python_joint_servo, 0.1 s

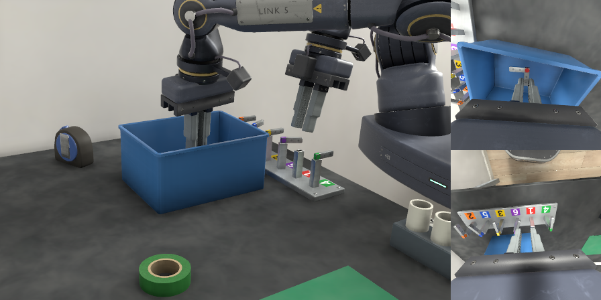R joints -36 25 -8 118 -31 36 42, 404 -54 952, 24 6 -97, -17 99 2, 19. L joints -14 72 34 45 -43 80 -34, 599 -69 927, -3 -13 -99, 97 25 -6, 9. Torso joints 507. Camera 884 676 1222, -39 -85 -35, -92 40 4
right.servo_j([-0.630, 0.436, -0.132, 2.060, -0.544, 0.636, 0.740])
right.gripper.move(0.019)
left.servo_j([-0.236, 1.250, 0.597, 0.780, -0.757, 1.396, -0.596])
left.gripper.move(0.009)
torso.move(0.507)

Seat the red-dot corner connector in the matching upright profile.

right.servo_j([-0.478, 0.393, -0.086, 2.032, -0.442, 0.654, 0.546])
left.servo_j([-0.129, 1.169, 0.675, 0.916, -0.689, 1.314, -0.504])
left.gripper.move(0.000)
